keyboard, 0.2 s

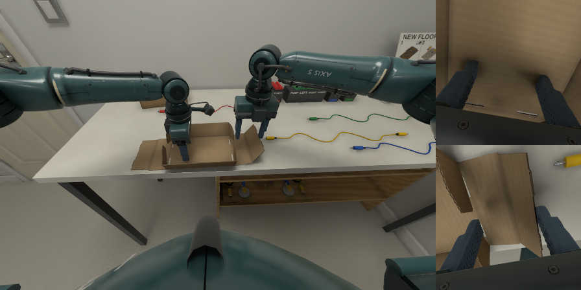R 100 311 373, -3 100 0, 100 3 7, 65. L -105 361 359, 1 100 0, 7 0 -100, 70. Base. Camera 1225, 0 69 72, 100 0 0

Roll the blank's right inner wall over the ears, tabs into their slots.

R> a20 r19 s1 x1
